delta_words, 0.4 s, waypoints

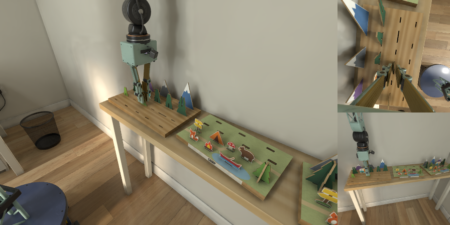R -115 363 696, 0 100 0, -69 0 -73, 16. Camera 1184, 0 54 84, 100 0 0

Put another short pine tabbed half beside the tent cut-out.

R down 1 tipaway 0 close 16
